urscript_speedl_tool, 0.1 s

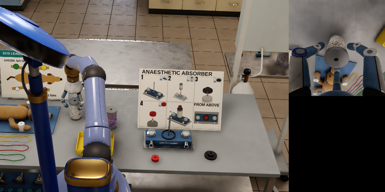R -307 1303 1703, 0 100 0, -28 0 -96, 66, tips 0 -44 147, 34 19 146, -35 20 147. Base. Camera 1391, 2 59 81, 100 -3 0

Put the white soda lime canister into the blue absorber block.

speedl(in_tool([0.000, 0.000, 0.000, 0.00, 0.00, 0.00]), a=5)
rq_move(172)
set_thumb([0.000, 0.021, 0.000])
set_index([-0.017, -0.007, 0.000])
set_middle([0.030, -0.018, 0.001])
set_base([0.000, 0.000, 0.00])
